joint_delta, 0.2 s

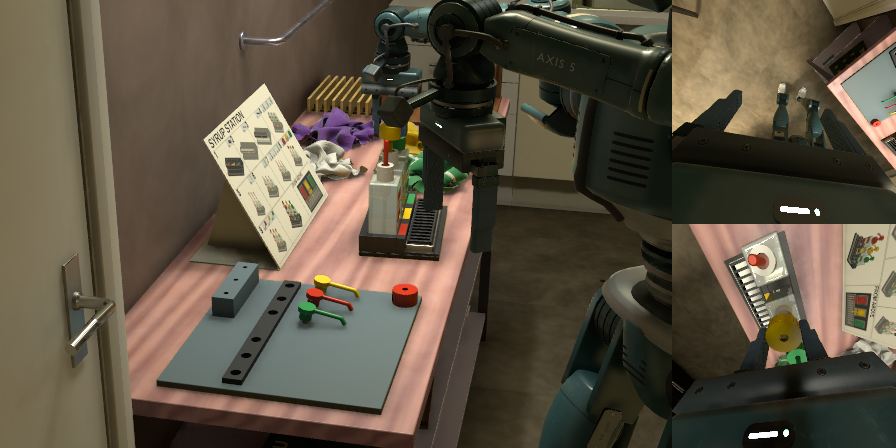R joints 86 116 -94 73 -86 83 -100, 134 -736 223, 0 0 -100, 83 -55 0, 42. L joints 126 44 -103 98 117 -99 53, 436 202 438, 0 0 -100, 0 -100 0, 110. Torso joints 462. Base. Camera 909 1178 884, -30 -87 -39, -95 33 0

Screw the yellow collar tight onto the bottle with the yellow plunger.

R501499493499502494500490 B500500500
